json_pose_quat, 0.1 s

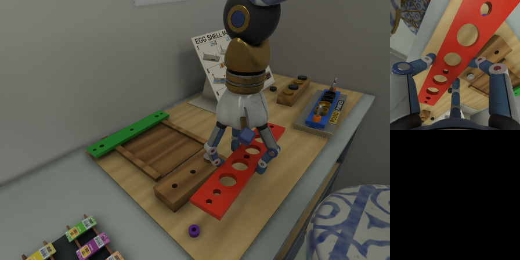R 383 56 137, 2 0 -100, 99 13 2, 61, tips 0 -48 147, 28 19 146, -28 19 146. Base. Camera 202 343 425, 60 -58 -55, -72 -70 -5
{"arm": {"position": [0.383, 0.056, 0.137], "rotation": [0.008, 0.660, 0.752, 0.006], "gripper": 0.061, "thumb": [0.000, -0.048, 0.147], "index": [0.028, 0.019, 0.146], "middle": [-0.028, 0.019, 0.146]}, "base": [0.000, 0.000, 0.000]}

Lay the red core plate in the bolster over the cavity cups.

{"arm": {"rotation": [0.008, 0.660, 0.752, 0.005], "gripper": 0.046, "thumb": [0.000, -0.027, 0.143], "index": [0.027, 0.005, 0.143], "middle": [-0.027, 0.005, 0.144]}, "base": [0.000, -0.002, 0.000]}
